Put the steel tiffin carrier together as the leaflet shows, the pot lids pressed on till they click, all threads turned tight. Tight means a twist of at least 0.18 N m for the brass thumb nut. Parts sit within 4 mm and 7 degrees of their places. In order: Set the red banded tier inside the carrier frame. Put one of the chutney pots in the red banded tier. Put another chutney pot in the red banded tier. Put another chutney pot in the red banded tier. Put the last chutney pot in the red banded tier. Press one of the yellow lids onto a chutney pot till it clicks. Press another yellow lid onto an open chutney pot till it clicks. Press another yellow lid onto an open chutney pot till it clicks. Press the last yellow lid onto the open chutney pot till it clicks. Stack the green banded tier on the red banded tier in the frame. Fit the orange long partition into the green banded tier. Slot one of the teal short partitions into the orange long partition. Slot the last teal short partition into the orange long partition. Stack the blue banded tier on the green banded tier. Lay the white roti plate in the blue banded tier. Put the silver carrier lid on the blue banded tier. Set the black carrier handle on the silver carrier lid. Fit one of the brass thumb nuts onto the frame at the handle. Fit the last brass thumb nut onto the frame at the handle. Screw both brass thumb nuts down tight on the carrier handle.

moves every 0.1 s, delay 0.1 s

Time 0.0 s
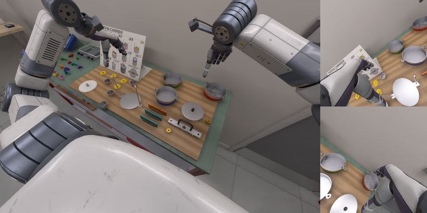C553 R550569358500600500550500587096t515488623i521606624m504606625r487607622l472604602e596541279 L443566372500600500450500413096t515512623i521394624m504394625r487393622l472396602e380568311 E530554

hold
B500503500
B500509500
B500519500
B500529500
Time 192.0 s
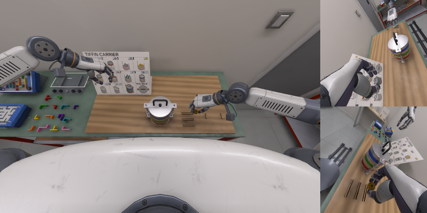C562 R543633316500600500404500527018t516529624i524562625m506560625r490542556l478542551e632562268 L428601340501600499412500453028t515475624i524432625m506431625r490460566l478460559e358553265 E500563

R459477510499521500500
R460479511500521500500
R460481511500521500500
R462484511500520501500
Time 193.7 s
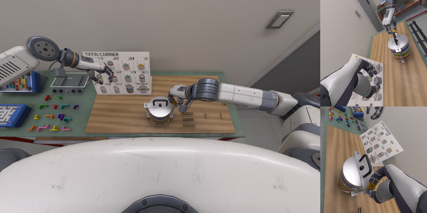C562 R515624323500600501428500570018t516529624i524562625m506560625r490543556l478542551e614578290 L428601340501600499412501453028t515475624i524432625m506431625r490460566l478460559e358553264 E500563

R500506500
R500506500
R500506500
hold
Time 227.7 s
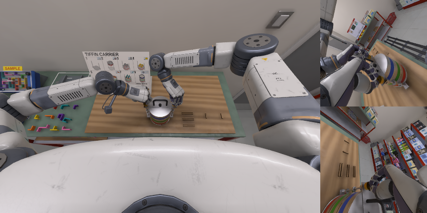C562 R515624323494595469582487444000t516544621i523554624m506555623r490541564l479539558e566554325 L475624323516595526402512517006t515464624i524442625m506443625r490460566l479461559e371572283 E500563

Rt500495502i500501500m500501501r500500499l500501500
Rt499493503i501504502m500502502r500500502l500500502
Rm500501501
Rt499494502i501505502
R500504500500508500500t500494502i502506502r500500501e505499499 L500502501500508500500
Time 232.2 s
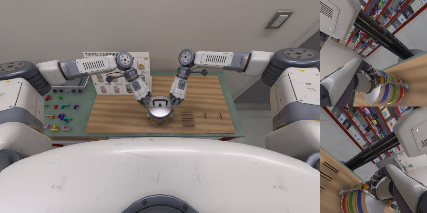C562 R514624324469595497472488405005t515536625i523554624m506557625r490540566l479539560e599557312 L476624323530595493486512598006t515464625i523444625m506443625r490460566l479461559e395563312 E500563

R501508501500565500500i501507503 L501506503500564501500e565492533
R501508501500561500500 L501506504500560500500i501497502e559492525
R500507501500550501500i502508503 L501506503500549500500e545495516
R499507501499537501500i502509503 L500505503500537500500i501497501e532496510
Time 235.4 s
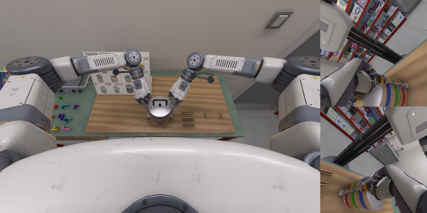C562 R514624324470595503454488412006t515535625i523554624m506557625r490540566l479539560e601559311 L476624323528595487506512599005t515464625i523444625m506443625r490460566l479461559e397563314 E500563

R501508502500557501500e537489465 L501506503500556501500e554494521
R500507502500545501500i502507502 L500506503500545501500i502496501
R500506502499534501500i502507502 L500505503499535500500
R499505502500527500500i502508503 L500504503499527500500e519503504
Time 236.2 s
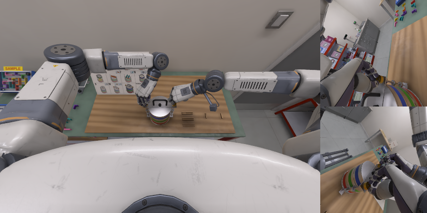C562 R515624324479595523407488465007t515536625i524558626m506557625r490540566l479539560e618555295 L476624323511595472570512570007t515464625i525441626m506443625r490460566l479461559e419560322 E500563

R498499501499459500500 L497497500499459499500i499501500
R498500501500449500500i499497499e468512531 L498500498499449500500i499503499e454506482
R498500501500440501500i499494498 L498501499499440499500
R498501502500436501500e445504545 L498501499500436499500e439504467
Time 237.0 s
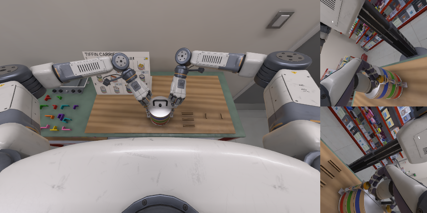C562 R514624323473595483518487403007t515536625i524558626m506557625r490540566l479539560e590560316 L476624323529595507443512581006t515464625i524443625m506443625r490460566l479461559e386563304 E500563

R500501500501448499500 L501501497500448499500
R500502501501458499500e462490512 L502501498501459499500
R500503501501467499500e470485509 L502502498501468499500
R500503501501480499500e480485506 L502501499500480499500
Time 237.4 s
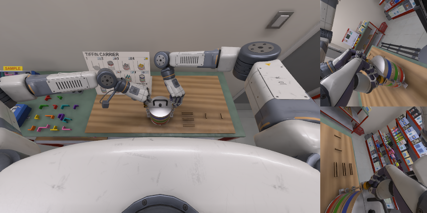C562 R514624322491595469578487438006t515536625i524558626m506557625r490540566l479539560e568556325 L475624324518595525404511525006t515464625i524443625m506443625r490460566l479461559e372558290 E500563

hold
hold
R501502502500500500500 L501501501500500500500
hold
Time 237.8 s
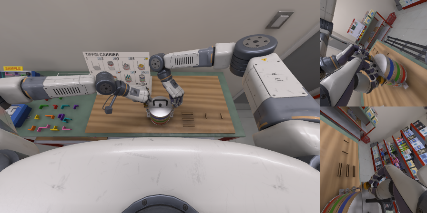C562 R514624323494595469582487444006t515536625i524558626m506557625r490540566l479539560e566554325 L475624323516595526402512517006t515464625i524443625m506443625r490460566l479461559e371558290 E500563

L500500501
hold
R500502501501503500500i500500499 L500500500500502500500
R501504501501512500500 L500503501500511500500
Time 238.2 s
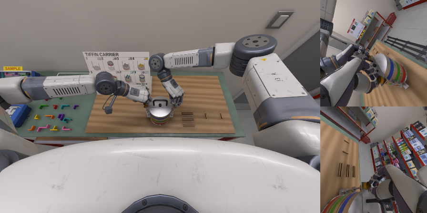C562 R515624323494595469582487444006t515536625i524557626m506557625r490540566l479539560e566554325 L475624324517595526402512517006t515464625i524443625m506443625r490460566l479461559e371558290 E500563

R501507501500523500500 L500505501500522501500
R501508500500533501500i500499500e525508494 L500507502500532501500e512514512
R501508500500545501500e538507489 L500506502500544501500e522520521
R501507500501556501500i500500501e552508483 L500505503499556500500e534519532
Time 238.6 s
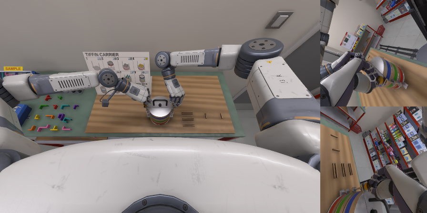C562 R515625323483595474554487417006t515536625i524556624m506557625r490540566l479539560e574556324 L476625324524595519416511554006t515464625i524442625m506443625r490460566l479461559e375562295 E500563

R501507501500564501500e562509475 L500505504499563500500e548514543
R501507501500567501500i500501502e567507467 L501505504499566500500e556507546
R501507500500568501500i500502502e567505460 L502505503500567500500e562499545
R500508500500567501500e562502456 L502504503500566501500e567493542
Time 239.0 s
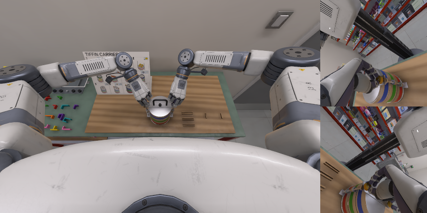C562 R515624324470595496474488404005t515536625i523555625m506557625r490540566l479539560e598557313 L476625323531595493485512598006t515464625i524442625m506443625r490460566l479461559e394564311 E500563

R500508501500564501500i501503501e553497457 L502504503500563501500e564491534
R500508501500561501500i501504501e542491462 L502504503500560502500i499501500e559492526
R500508501500550501500t500501499i501505501e528487473 L501504503500549501500e546494517
R500507502500536501500i502505502 L500503503500535501500t499501500e534490512
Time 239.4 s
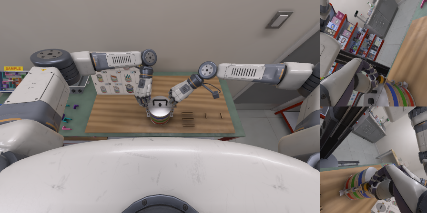C562 R515624324475595517418488445005t515536625i523554624m506557625r490540566l479539560e612554302 L476625323519595475553512584006t516463624i523442626m506443625r490460566l479461559e412562321 E500563

R500506502500526501500i502506502e505481496 L500502502500525501500i500502500e525484509
R500505502500523500500i502506503e501479501 L500502502500522501500e522479508
R500504502i501507503 L500501502500514501500t499501500
R500502502500500500500 L499499503501499501500
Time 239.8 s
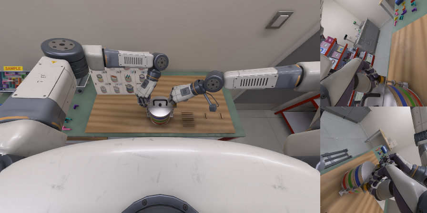C562 R515624324482595525404488476005t515536624i524555625m506557625r490540566l479539560e617547298 L476625322509595470578512561006t515464624i523443626m506443625r490460566l479461559e422556324 E500563

R500501502500487500500i501508502e503519496 L499497503501486500500i501502499
R499499502500480501500 L498495503500480500500
R499498502500475501500i501507501 L498496501500475500500
R500498502500463500500i500499499 L499498500500463500500t501500500i500499500e467503490
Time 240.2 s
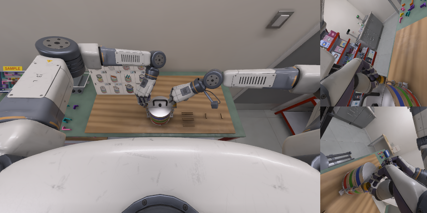C562 R515624324477595521411488456009t515536624i524562627m506557625r490540566l479539560e617552297 L476623323514595473563512577006t514464624i524444625m506443625r490460566l479461559e418555323 E500563

R500500501500451500500i499496498 L499501499500451500500
R498501502499441500500i499496499 L497502499500441499500
R497501503499436500500e446509543 L496502499500436499500
R497500502500434500500i500499500 L496500499500434499500
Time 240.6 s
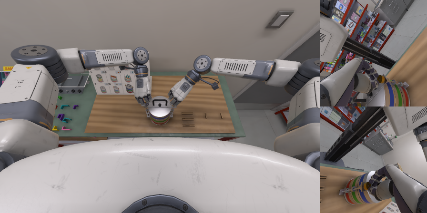C562 R515624323469595503453487413007t515536624i524558625m506557625r490540566l479539560e607557305 L476623323527595487507512599006t515464624i524443625m506443625r490460566l479461559e404557318 E500563

R497499501500434500500i500499500e434497539 L498500498500434499500e439499457
R498500500500437499500e434491533 L499499497500437499500
R499500500501439499500e437486527 L500500497500439500500
R500501501501448499500 L500500498500448499500
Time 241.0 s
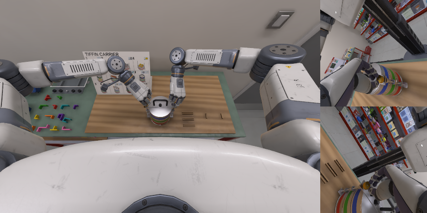C562 R514624323479595476544487411006t515536624i524557626m506557625r490540566l479539560e578556322 L476624324525596514423511563006t515464624i524443625m506443625r490460566l479461559e378556299 E500563

R500502501501460499500 L501501498501461499500
R500502501501470499500e473495507 L501502499501470499500
R500503501501479499500 L502502499500479499500
R501504501500497499500 L502503499500497499500e499503498
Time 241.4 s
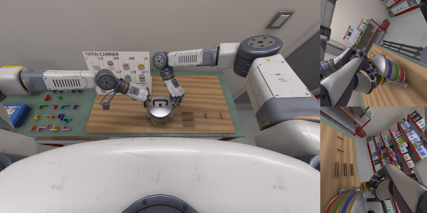C562 R514624323492595470578487439006t515536624i523557626m506557625r490540566l479539560e567554325 L475624324518595525403512523006t515464624i524443625m506443625r490460566l479461559e373551293 E500563

R501506501500515499500 L500505500500515500500e503516501
R501508501500526500500 L500506502500526500500e507521505
R501508500500537501500 L500507502499536501500e515521514
R501508500500548501500 L500505502500547500500i499501500e527517526
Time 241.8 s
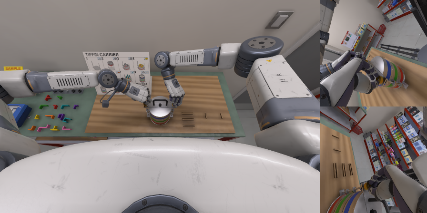C562 R514625323485595473559487420006t515536624i523556625m506557625r490540566l479539560e573555324 L476625324524595520413512548007t515464624i524442625m506443625r490460566l479461559e375557296 E500563

R501508500500558501500i501502500 L500505503499558500500e539513537
R501508501500564500500i501503501 L501504503499564500500i500501500e550508543
R501507500500567500500e568512462 L501504503499567501500e561505545
R501507501500568501500i501504502e567509455 L502504503500567501500e566500542
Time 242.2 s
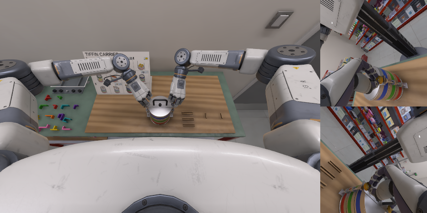C562 R514624323471595492485488402005t515536624i523555624m506557625r490540566l479539560e595557315 L476625323531595497474512596007t515464624i523442626m506443625r490460566l479461559e392560310 E500563

R501507500500566501500e560503453 L502504503500565501500t500499500e566492537
R501507500500563501500i501505502e549495457 L502504502500562500500e562492529
R500507500500557500500e537489465 L501504502499556501500e554492521
R500506501500545501500i502507503e523487477 L501503503499544501500i500502500
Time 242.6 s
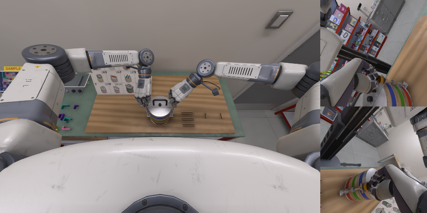C562 R515625324473595515423488437005t515536624i523554624m506557625r490540566l479539560e611557303 L476625323521595477544511589006t515463624i523442626m506443625r490460566l479461559e409558321 E500563

R500506502500533501500 L501502503500533501500
R500505502500527501500i502508503 L500502503500527500500
R500504501e503495496 L500500502t500501501
R500502502499498500500i501508502e502508497 L500498503500497500500t500501500
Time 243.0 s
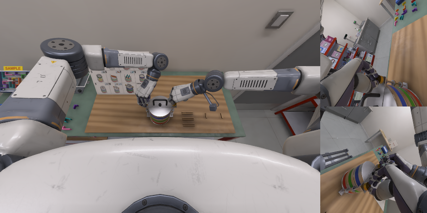C562 R515624324482595526403488477005t515536624i524555625m506557625r490540566l479539560e618550296 L476624323508595470579512561005t515463624i524442626m506443625r490460566l479461559e423556325 E500563

R500499502499483500500i502509502e498519499 L499496503500482500500i500502499
R499498502499475500500i502508502 L499495502500475500500
R498498501500465500500 L498497500500465500500i500501499e471501492
R499499501500453501500i499496499 L498500499500453500500i500499500
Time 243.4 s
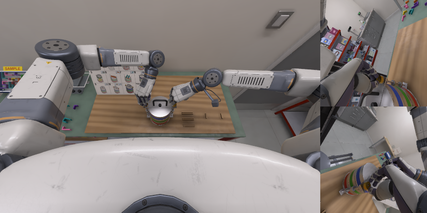C562 R515624324476595518415488449009t515536624i525564627m506557625r490540566l479539560e616556297 L476623323516595475556512582005t515464624i524444625m506443625r490460566l479461559e416556322 E500563

R499500502500443501500i498494498e461513536 L497501499500443499500
R498501502499437501500 L497501499500438499500
R497500503500434500500e438503546 L497500499500434499500
R497500501500433499500i500499500e433496543 L497500498500433499500
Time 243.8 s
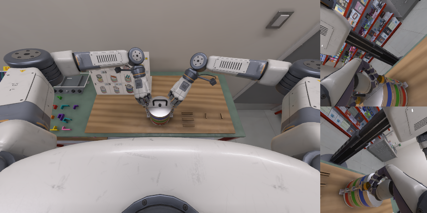C562 R515624323468595498467487407006t515536624i524558625m506557625r490540566l479539560e604560307 L476624323528595491492511599006t515464624i524443625m506443625r490460566l479461559e400558315 E500563

R498500501501435499500e433489537 L498500497500435499500
R498500500500439499500 L499499497500439499500
R499500501500446499500e446492520 L501500497500445499500
R500502501500456499500 L502500498501456499500
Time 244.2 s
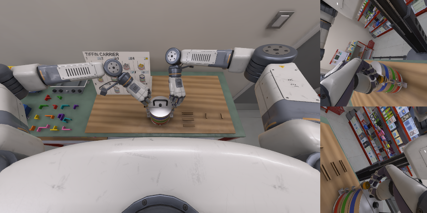C562 R514624323480595475547487413006t515536624i524557625m506557625r490540566l479539560e581558321 L476624324525596515421511560006t515464624i524443625m506443625r490460566l479461559e379558299 E500563

R501503502501466499500 L502501499501466499500
R501504500501476499500e480496505 L501502499500476499500
R500504500501495499500e493497502 L501503499500495499500
R501506500501513499500 L500505500500513500500e503511502
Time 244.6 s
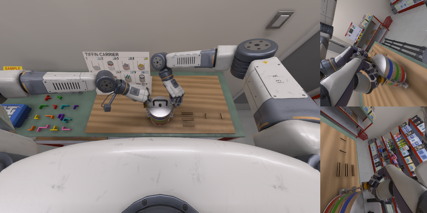C562 R514624323492595470578487439006t515536624i524557625m506557625r490540566l479539560e567556325 L475624324518595525403512523006t515464624i523443625m506443625r490460566l479461559e372553293 E500563

R501507501500526500500 L500506501500525500500i500499500
R501508501500537501500i500501501 L500507502499537501500
R501507500500548501500e545509485 L499506502499548500500i501499501
R501507500500558501500i501503501e557514477 L499506503499558500500
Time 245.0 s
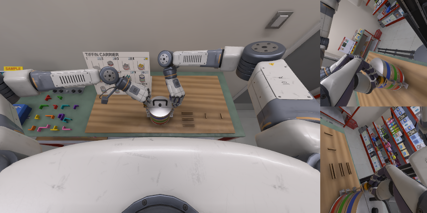C562 R515625324481595476545487412005t515536624i523555625m506557625r490540566l479539560e578558323 L476625324527595515423512562005t515464624i523444625m506443625r490460566l479461559e377559298 E500563

R501507500500564501500e564514469 L500506503500564500500
R500507500500567501500e567513461 L501506503500567501500i501498501
R500507500500568501500i501505502e565505456 L501506503500568501500e566499543
R500507500500567501500e559499454 L501506503500566501500e567492537
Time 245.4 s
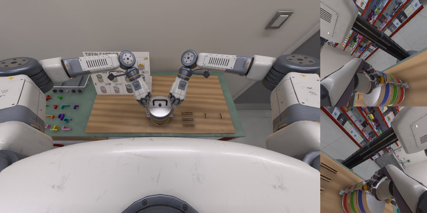C562 R514625324470595496475488404005t515536624i523555624m506557625r490540566l479539560e595561314 L476625323530595493484512598005t515464624i523444625m506443625r490460566l479461559e391561310 E500563

R500507501500564501500i501506503e550494456 L500506503500563500500i501497501e562491529
R500507501500558501500i501507503e538490464 L500506503500557501500e554492520
R500506501499546501500i501508503 L500505503500545501500e541496513
R500506502499535501500 L500504503500534501500i502497501e529496508
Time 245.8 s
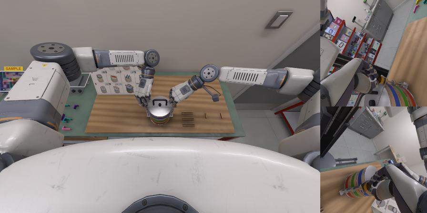C562 R515625324476595520414489451005t515536624i523554624m506557625r490540566l479539560e614558299 L476624323516595474559512580006t515464624i523443625m506443625r490460566l479461559e414558323 E500563

R499505502499528501500i502509503 L500503503500527500500e519500504
R498503502500512501500i502509503 L499501502500512500500
R499500502500493500500 L499499502500493500500
R499498503499479500500i502510502 L498497502500479499500
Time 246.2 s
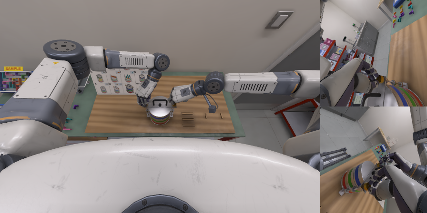C562 R515624324481595525404487475005t515536624i523555625m506557625r490540566l479539560e618553295 L476624323508595471577513562006t515464624i525442626m506443625r490460566l479461559e423557324 E500563

R499498502499469500500i502509502 L498496501500469499500i500499500
R498498502500457500500i500498499 L497498500500457499500i499501499
R499500501500447501500i499494498 L498500499500447500500i499502499e452506482
R498500502500439501500i499494498 L498501499500439500500
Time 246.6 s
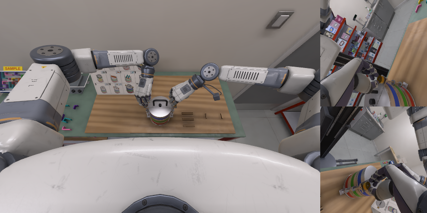C562 R515624324473595514425488435009t515536624i525562627m506557625r490540566l479539560e615557298 L476624323521595478541512590006t515464624i524442625m506443625r490460566l479461559e413559321 E500563

R498500502500436500500e444505544 L497501499499436499500e437502467
R497500502500434499500 L497500499500434499500
R498500501500434499500e433495540 L497500498500434499500e439496455
R498500501500436499500 L499499497500436499500
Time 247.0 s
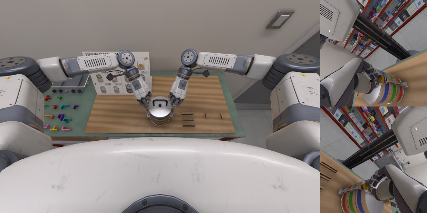C562 R514624323472595485509487401006t515536624i524558625m506557625r490540566l479539560e590560316 L476624323529596504450511586006t515464624i524443625m506443625r490460566l479461559e386560304 E500563

R499500501501439499500e439492525 L500500497500439499500
R500502501501449499500 L501500497501450499500
R500503501501461499500e464491511 L501501498501461499500
R500504501501469499500e472486508 L502502498501469499500
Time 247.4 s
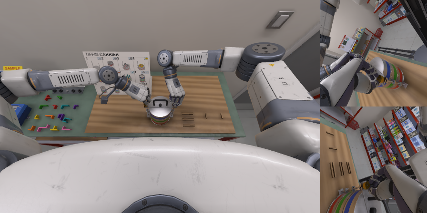C562 R515624323488595470570487430006t515536624i524558625m506557625r490540566l479539560e571558324 L475624324520595523407511535006t515464624i524443625m506443625r490460566l479461559e373556293 E500563

R500502501501480499500e480484506 L502501499500480499500
R500501501501490499500 L501500499500490499500
Ri500499500
hold
